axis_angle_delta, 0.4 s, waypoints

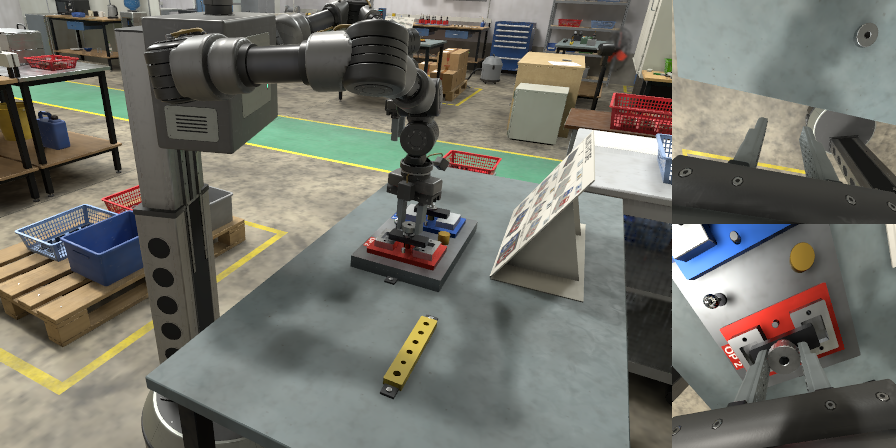R 524 -129 947, 0 0 -100, 88 -47 0, 35. L 459 431 1001, 0 0 -100, -31 -95 0, 40. Base. Camera 513 -1127 1422, -14 89 -44, 98 17 3

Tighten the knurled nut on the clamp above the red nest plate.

right position: -0.1 0.0 0.0; rotation: -0.01 0.00 -1.00 53.4; gripper: 0.1
left position: -0.1 0.0 0.0; rotation: 0.63 -0.71 0.32 0.1
base: 0.0 0.0 0.0
